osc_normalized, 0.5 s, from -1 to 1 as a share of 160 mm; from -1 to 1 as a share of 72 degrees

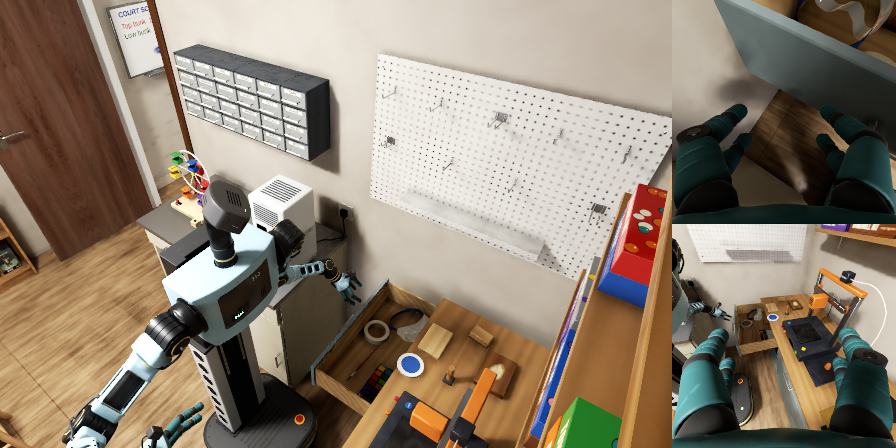R 361 -352 654, 32 88 -35, 95 -31 8, 112, tips 19 -66 131, 19 66 131, -19 66 131, -19 -66 131. L 135 578 76, 57 33 -75, 51 -86 1, 76, tips 18 46 131, 19 -46 131, -19 -46 131, -19 46 131. Camera 810 -498 1567, -45 62 -64, 81 59 0

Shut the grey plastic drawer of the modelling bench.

[0.002, 0.000, 0.000, 0.000, 0.000, 0.000, -1.00, 0.000, 0.000, 0.000, 0.000, 0.000, 0.000, 0.000, 0.000, 0.000, 0.000, 0.000, 0.000, 0.342, -0.015, -0.038, 0.013, -0.016, 0.003, -0.35, 0.000, 0.000, 0.000, 0.000, 0.000, 0.000, 0.000, 0.000, 0.000, 0.000, 0.000, 0.000]
